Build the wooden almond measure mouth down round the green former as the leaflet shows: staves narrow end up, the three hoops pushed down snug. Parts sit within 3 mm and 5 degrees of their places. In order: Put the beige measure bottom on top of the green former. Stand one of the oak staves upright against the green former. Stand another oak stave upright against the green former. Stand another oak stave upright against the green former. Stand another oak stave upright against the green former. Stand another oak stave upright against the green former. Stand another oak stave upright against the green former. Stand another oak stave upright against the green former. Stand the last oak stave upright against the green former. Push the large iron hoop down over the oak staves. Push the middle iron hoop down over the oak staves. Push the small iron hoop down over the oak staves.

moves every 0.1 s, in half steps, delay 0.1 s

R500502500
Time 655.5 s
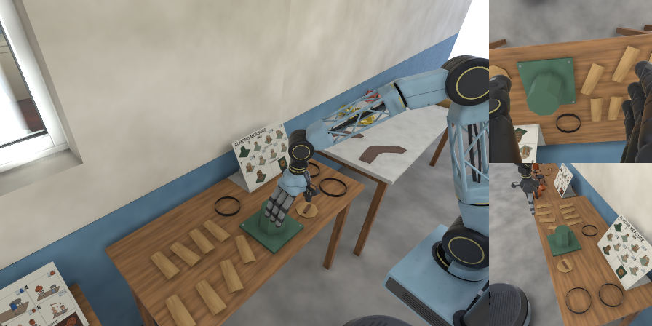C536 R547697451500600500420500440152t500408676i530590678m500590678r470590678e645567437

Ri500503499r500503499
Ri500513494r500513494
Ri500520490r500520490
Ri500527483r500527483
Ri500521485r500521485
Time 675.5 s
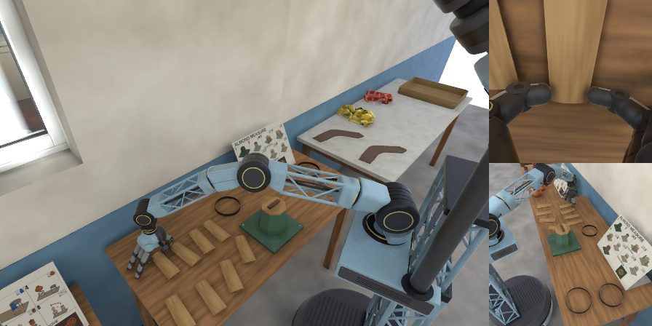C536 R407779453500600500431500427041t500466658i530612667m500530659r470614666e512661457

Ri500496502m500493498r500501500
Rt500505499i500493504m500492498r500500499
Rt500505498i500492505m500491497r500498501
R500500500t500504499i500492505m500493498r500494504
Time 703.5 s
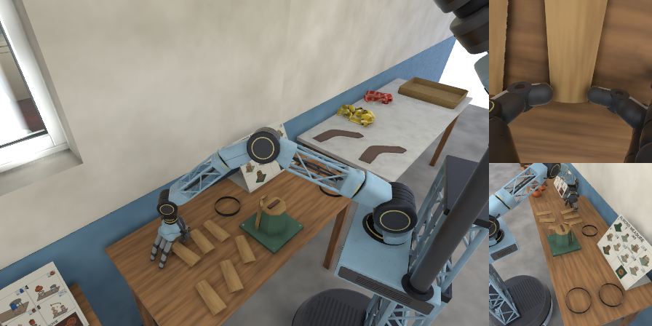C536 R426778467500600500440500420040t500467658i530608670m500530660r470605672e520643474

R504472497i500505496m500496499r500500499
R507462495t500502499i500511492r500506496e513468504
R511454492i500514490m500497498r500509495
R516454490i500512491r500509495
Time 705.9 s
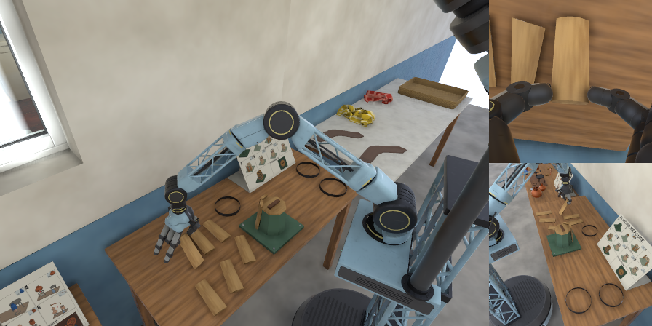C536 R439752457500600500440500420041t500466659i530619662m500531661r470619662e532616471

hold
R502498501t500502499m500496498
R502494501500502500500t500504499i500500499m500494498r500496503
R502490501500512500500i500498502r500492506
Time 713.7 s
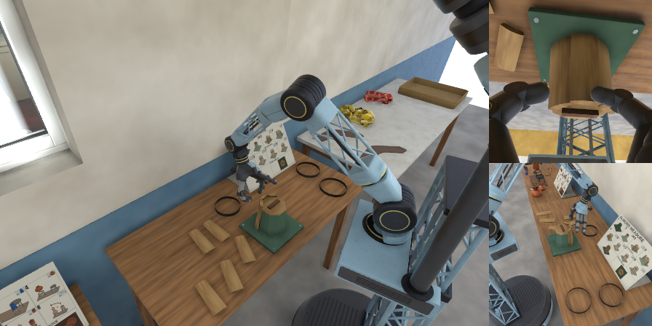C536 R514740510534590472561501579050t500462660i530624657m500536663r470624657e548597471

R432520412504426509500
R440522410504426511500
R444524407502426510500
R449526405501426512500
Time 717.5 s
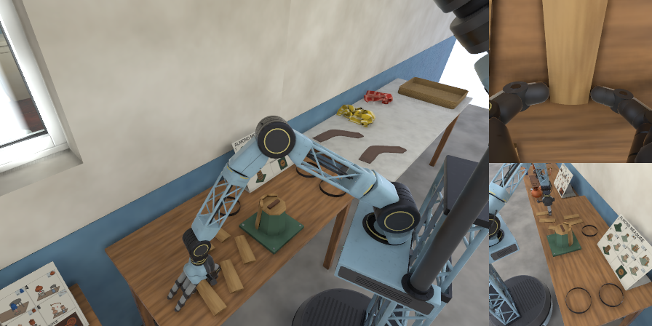C536 R462780419500600500422500437050t500462660i530624657m500536662r470624657e526620450

Rt500505498
Rt500499500m500501500
Rt500499500i500499501m500497499r500499501
Rt500502500i500493506m500494498r500493506
Rt500504499m500492497
R500500500i500492506m500493498r500492506
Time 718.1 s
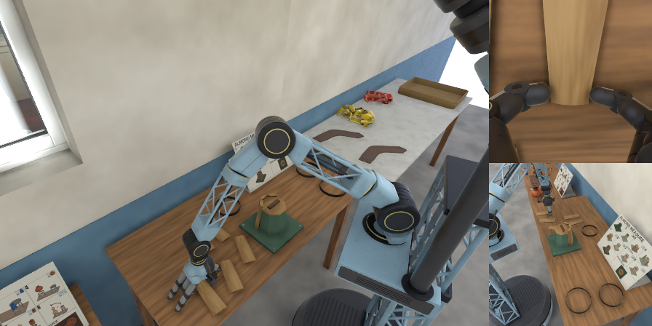C536 R462780419500600500422500437046t500464659i530623659m500533661r470623659e526620450

R500498500t500504498i500492506m500495498r500492506
R502494501t500503498i500492506m500497499r500492506
R502494501i500492505r500492505
Rt500504499i500495503m500496500r500495503
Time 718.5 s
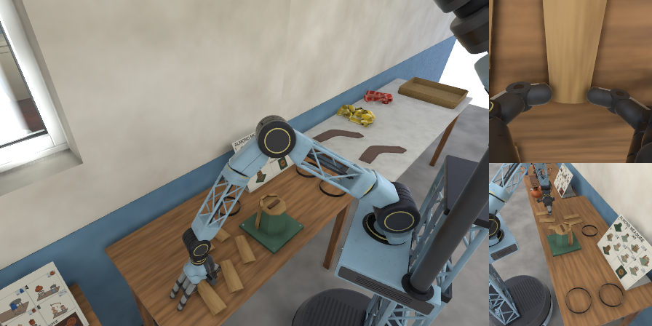C536 R462779419500600500422500437041t500466658i530613666m500530659r470613667e526619450

Rt500505499i500496502m500495499r500496502
Ri500494503m500493498r500494503
Rt500506498i500492504m500492497r500493504
Ri500492505m500491497r500492504
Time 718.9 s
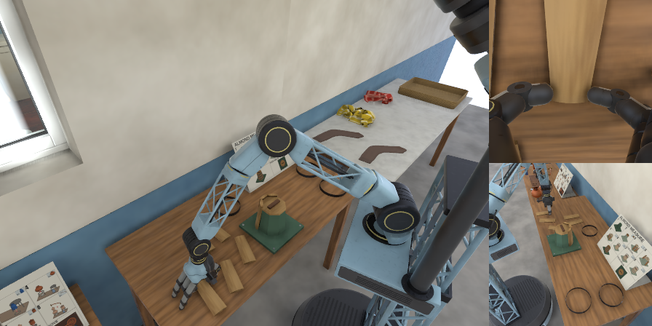C536 R462778419500600500422500437040t500467658i530607670m500531660r470606670e526619450

R502500501t500504499i500493504m500493498r500492504
R502496501m500495499r500494503
R503486499t500503499i500498501m500496499r500499501
R504474496i500503498r500505498
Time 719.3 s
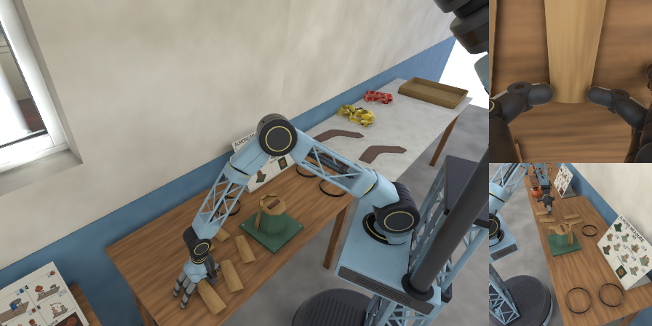C536 R462778419499600500422500437040t500467658i530601673m500531660r470599674e527618450

R506462492t500502499i500508496m500497499r500509495
R507454490i500510494r500509494
R509452487i500509494r500509494
R513450482t500501499i500507495r500508495
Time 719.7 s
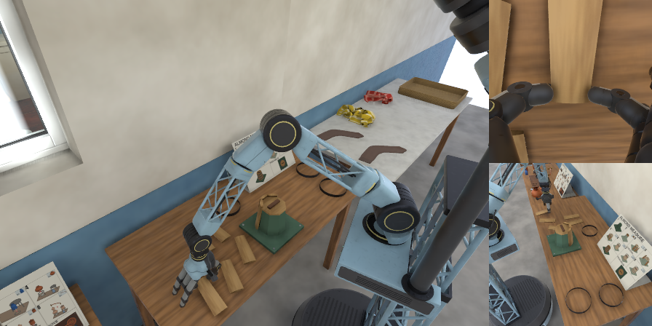C536 R463771418500600501422500437041t500467658i530607670m500532661r470607670e530613450

R520452479i500506496r500506496
R521454475i500505497r500505497
R521458472i500504497m500497499r500504497
R522462469i500503498
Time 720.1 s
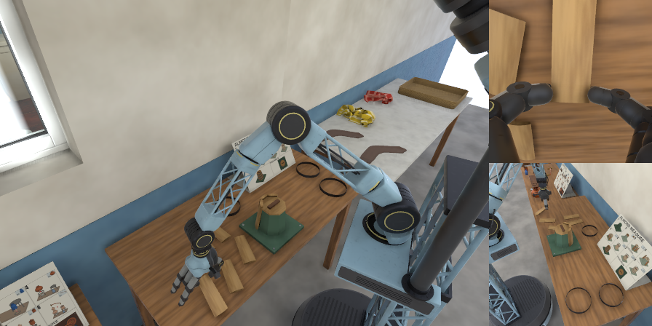C536 R466761414500600501422500437042t500466658i530615664m500531661r470615664e535605448

R523468471r500502499
R521476477i500502499r500502499
R516484481
R512490486r500502498
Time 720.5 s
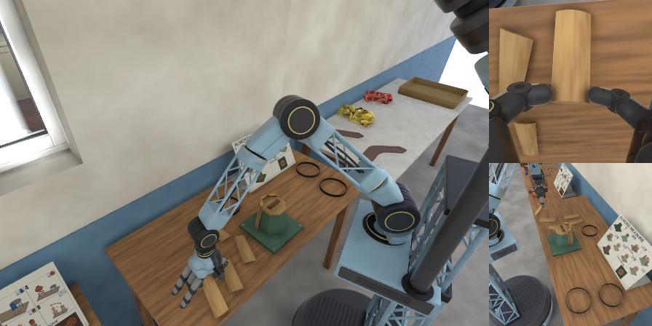C536 R471754408500600501422500437041t500466658i530619662m500531661r470619662e539600445

R507496490i500502498
hold
hold
hold
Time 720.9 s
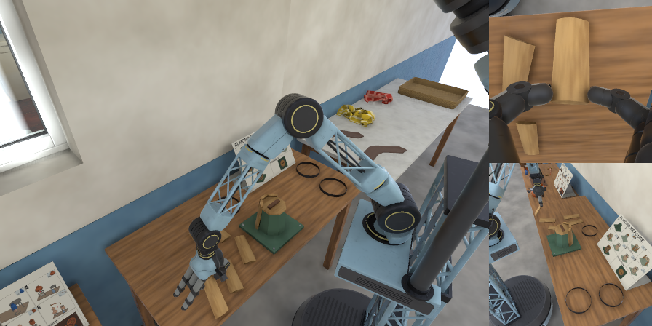C536 R472752406500600501422500437041t500466658i530618663m500531661r470618663e541598444

R502498501t500503499i500502498m500495498r500503497
R502492501500502500500i500499500m500494497r500500499
R505482507502514501500t500504499i500498501r500498501
R512474517504528504500i500499501r500499501
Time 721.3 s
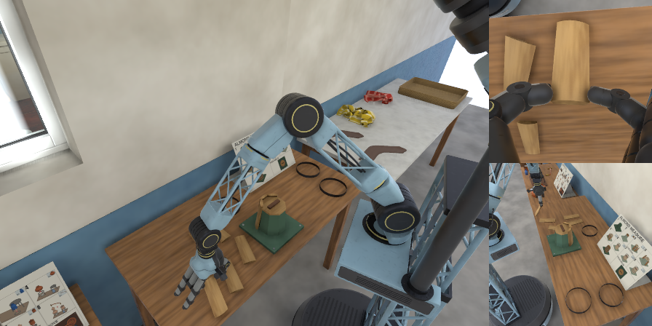C536 R472751406500600501421500438041t500466658i530614666m500531661r470614666e541598444

R529466544510542507500i500501500r500501500
R546460570514550507500t500505498i500500499m500493497r500500499
R561458593517554506500i500498502m500491497r500497502
R566458605518556504500t500506498i500493504m500490496r500493504
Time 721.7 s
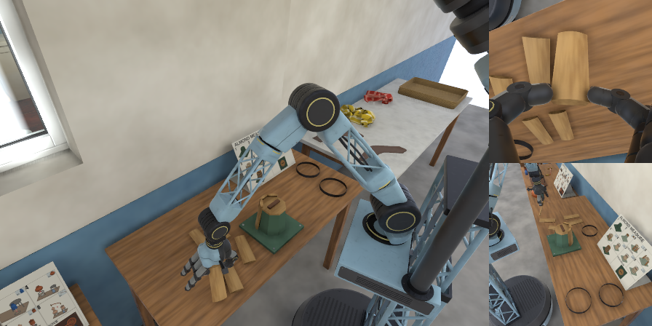C536 R479744417497600508407500464041t500466658i530611668m500531660r470611667e549589439

R570462611521554504500t500507498i500492505m500489496r500492505e565450486
R569466613521554502500i500492505r500493504
R571474614523554498500i500493504r500493504
R571480614522554496500t500507497
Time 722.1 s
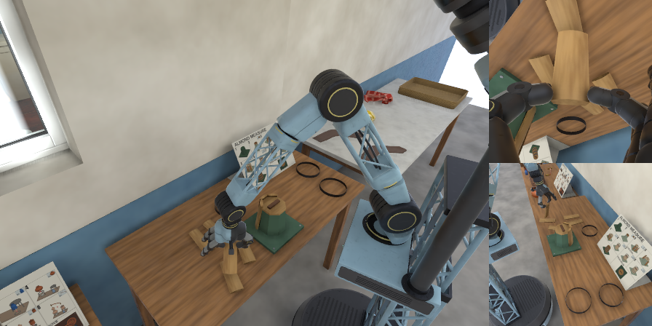C536 R492736439499598522400499501041t500467659i530603673m500531660r470604672e562579436

R570490615523554494500r500495502
R571500618521554493500i500497501
R571514614520552492500r500497501
R569524608518550491500i500497501r500497501
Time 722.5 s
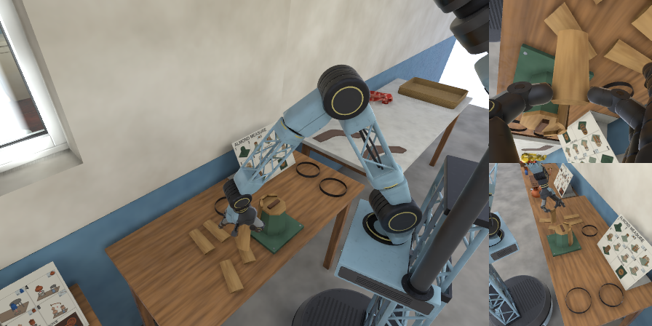C536 R506734462513594533408499538041t500467659i530598675m500531660r470598675e566577436

R563530594515544492500i500497501
R554530579511536492500
R545526558508528493500
R535520542505520494500
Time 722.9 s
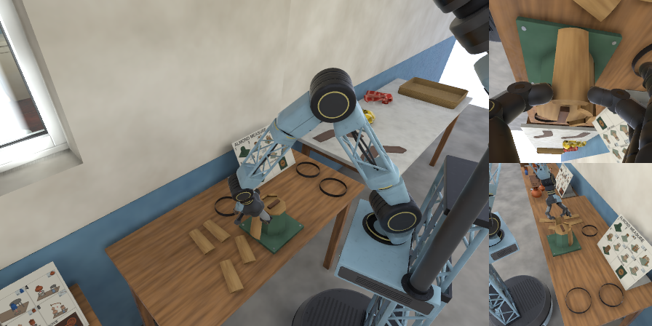C536 R518739480527590535422499563041t500467659i530595676m500531660r470595676e560580439

R520512523504512497500
hold
hold
hold
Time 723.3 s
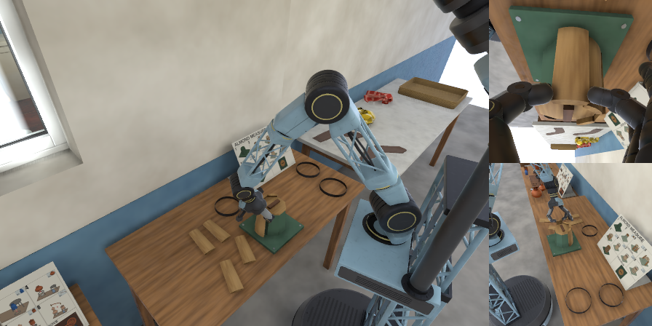C536 R522741484531589534427499569041t500467659i530595676m500531660r470595676e558582441

hold
R504504506504502493500
R506504510504504488500
R509506513504504488500m500490496
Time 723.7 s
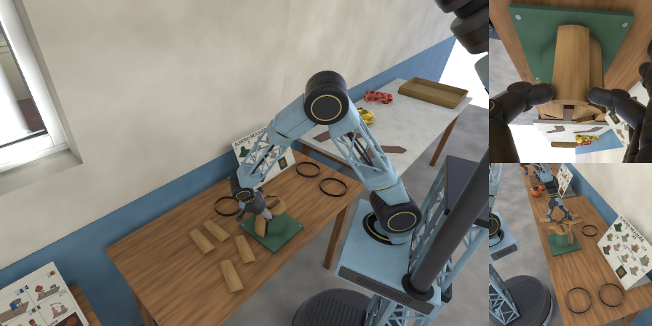C536 R522741485534587535428500569041t500467659i530595676m500531660r470595676e557583440

R512508513504502493500t500506497
R510510507
R504512502t500505498m500492497
Rt500502499m500497499
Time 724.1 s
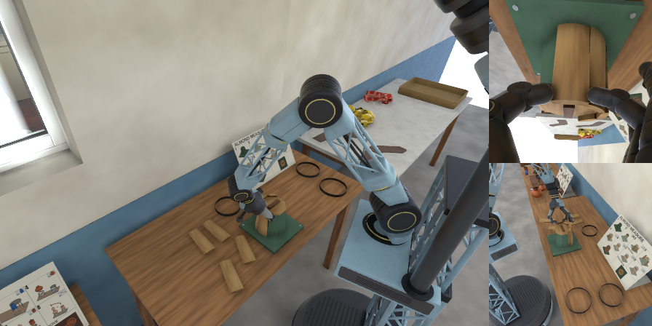C536 R524743487538585536429502570041t500467659i530595676m500531660r470595676e554586440

Rt500499500m500501500
hold
Rt500498500m500501500
Rt500497500i500509496m500503500r500508496
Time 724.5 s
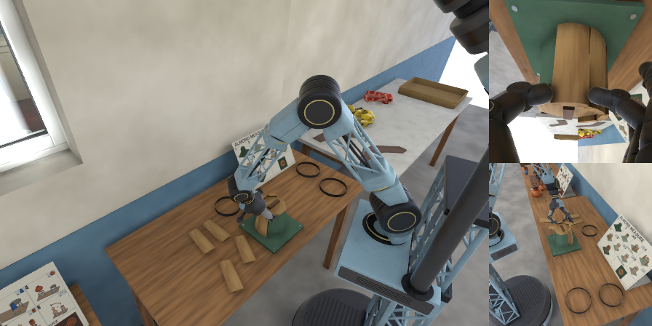C536 R524743487538585536429502570042t500466658i530595676m500532660r470595676e553586440

Rt500494504i500517491m500506505r500519490
Rt500495505i500517490r500520488
Rt500496504i500516489r500517488
Ri500514489r500512491
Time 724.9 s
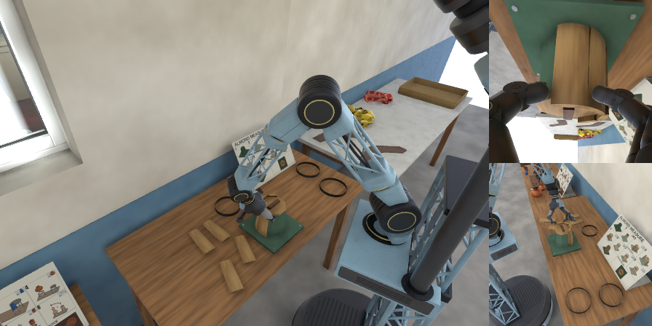C536 R524743487538585536429502570054t500461662i530611667m500538665r470613666e553586440

Ri500511492r500509493
hold
Ri500503498
Rr500502498
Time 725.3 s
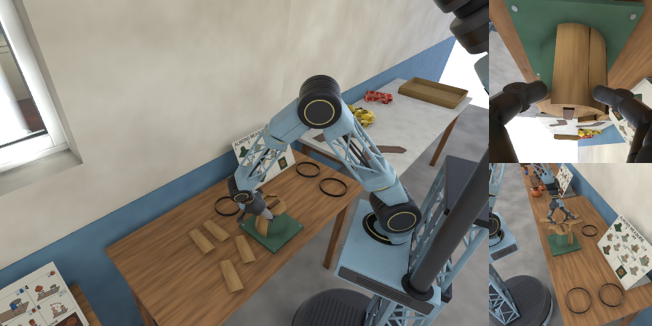C536 R524743487538585536429502570055t500460664i530624657m500538665r470622659e553586440

hold
hold
R491494491t500501500m500498500r500502498
R482486482499498502500t500504499i500499501m500495499r500500499
R475486474496488504500t500501500i500501499m500499500r500502498
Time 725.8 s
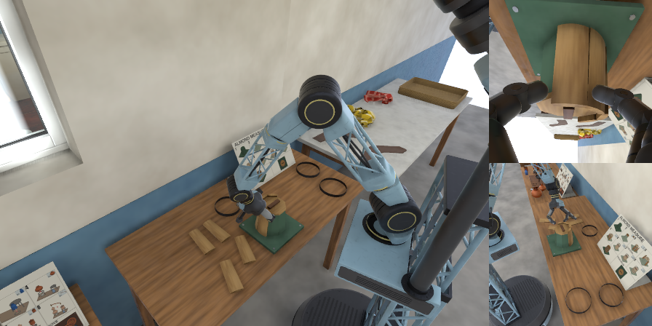C536 R523742486538585536429502570054t500460663i530624658m500537665r470622660e553586440

R473494469491474509500t500502499i500499500m500497499r500502498
R462510456486460511500t500504499i500496504m500494498r500499500
R447526440480450513500t500505499i500492506m500493498r500495504
R433542428478444513500t500504499i500492506m500494498r500494505
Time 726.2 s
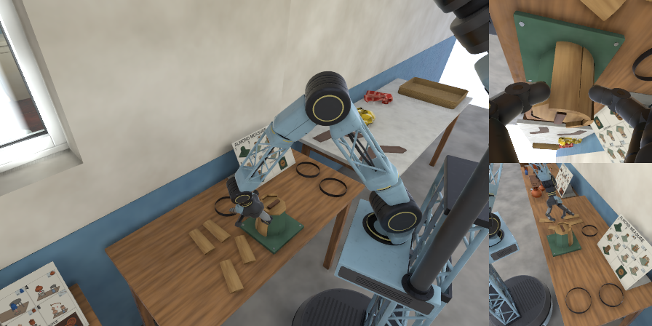C536 R516742478526590536416502554045t500464662i530619662m500532664r470617664e557583439

R427552423473442513500t500497499i500507494m500506500r500511491
R425556422472442511500r500512490e481516533
R423558421471440508500r500509492e473524549
R424558424470440505500r500504496
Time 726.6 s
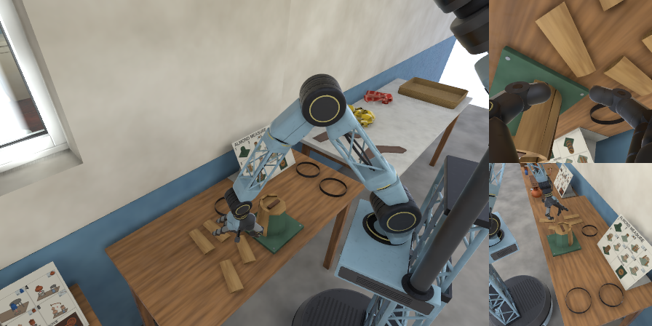C536 R501752463507596527401502517048t500463660i530623659m500535663r470622659e555585441

R429558427470442503500t500499500
R438554440472450502500r500504496
R449550454476456499500
R468542470479464498500
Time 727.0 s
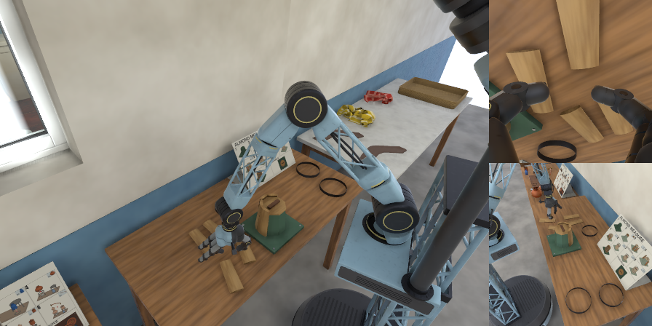C536 R488763448499600510402502478051t500462661i530624657m500536663r470621660e546593453

R483534485483470498500
R493520496489484499500
R499508497496494500500
R498502499
